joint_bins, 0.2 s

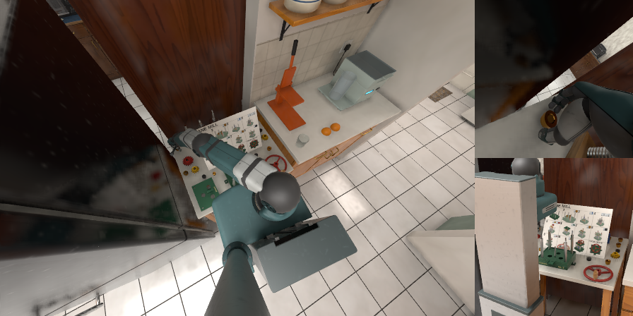R joints -29 100 36 8 -4, 673 357 21, 1 -5 -100, 84 54 -2, 43, tips 15 18 124, 24 76 125, 6 76 125. Torso joints 936. Base. Camera -2 151 1006, 41 -15 -90, -35 -94 0

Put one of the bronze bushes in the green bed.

128 128 128 128 128 91 128 132 128 128 124 128 128 124 128 128 128 128 128
